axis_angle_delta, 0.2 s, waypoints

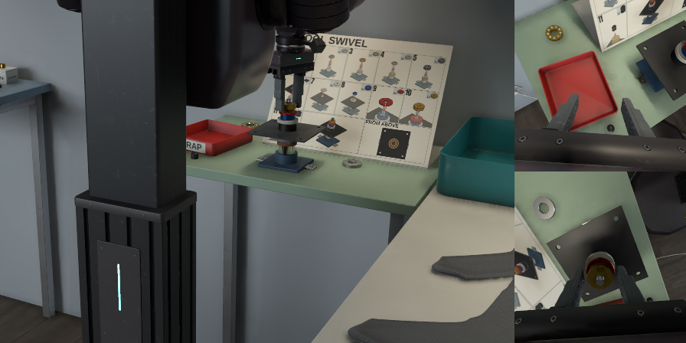R 494 -21 144, 0 0 -100, -93 38 0, 45. L 495 188 155, 43 -31 -85, -59 -81 0, 60. Base. Camera -1122 -642 560, 87 37 -32, 40 -92 3

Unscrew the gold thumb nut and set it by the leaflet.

right position: 0.0 0.0 0.0; rotation: 0.00 0.00 -1.00 22.5; gripper: 2.4
left position: 0.0 0.0 0.0
base: 0.0 0.0 0.0
